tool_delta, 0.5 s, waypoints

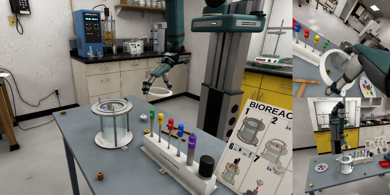R 62 263 781, 1 98 -18, -86 -8 -50, 96, tips 16 -24 116, 21 118 117, 4 118 118. Base. Camera 478, 0 35 94, 100 -1 0

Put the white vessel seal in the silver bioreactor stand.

R479619473501502515500t498502501i499492503m500494501
